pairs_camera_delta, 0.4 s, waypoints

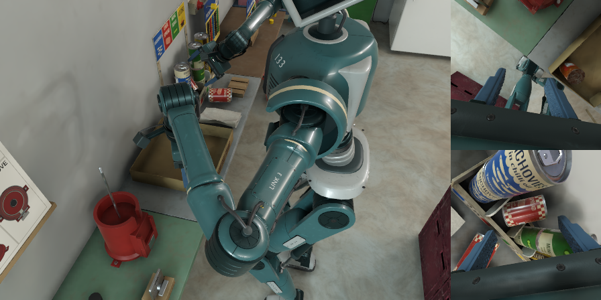R -93 -286 1351, -61 29 74, -56 -81 -14, 95. L -90 49 866, 2 70 71, -17 -70 70, 61. Base. Camera 1692, -3 -70 -71

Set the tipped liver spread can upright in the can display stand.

R: position x=-39 y=+20 z=+53 rotation rx=+0.0 ry=+0.1 rz=+0.0 | L: position x=+0 y=+0 z=+0 | base forward=+0 left=+0 turn_left=+0.0
